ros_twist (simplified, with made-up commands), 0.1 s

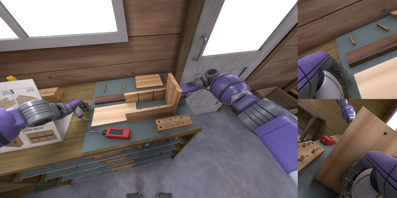R 539 -162 52, -8 41 -91, -17 89 42, 6, tips 15 36 125, 24 57 125, 7 57 125, -10 40 66. L 453 330 43, 6 -21 -98, -96 -27 0, 50, tips 15 -15 124, 21 -79 125, 4 -80 125, -12 -80 122. Base. Head 0 49. Camera 160 0 501, 66 0 -75, 0 -100 0

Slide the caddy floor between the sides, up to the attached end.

right_twist: {linear: {x: 0.000, y: 0.000, z: 0.000}, angular: {x: 0.00, y: 0.00, z: 0.00}}
right_gripper: {position: 0.007}
right_thumb: {thumb_x: 0.000, thumb_y: 0.000, thumb_z: 0.000}
right_index: {index_x: 0.000, index_y: 0.000, index_z: 0.000}
right_middle: {middle_x: 0.000, middle_y: 0.000, middle_z: 0.000}
right_ring: {ring_x: 0.000, ring_y: 0.000, ring_z: 0.000}
left_twist: {linear: {x: 0.013, y: -0.039, z: -0.030}, angular: {x: 0.00, y: 0.00, z: 0.00}}
left_gripper: {position: 0.050}
left_thumb: {thumb_x: 0.000, thumb_y: 0.000, thumb_z: 0.000}
left_index: {index_x: 0.000, index_y: 0.000, index_z: 0.000}
left_middle: {middle_x: 0.000, middle_y: 0.000, middle_z: 0.000}
left_ring: {ring_x: 0.000, ring_y: 0.000, ring_z: 0.000}
cmd_vel: {linear: {x: 0.000, y: 0.000}, angular: {z: 0.00}}
head: {pan: 0.00, tilt: 0.00}
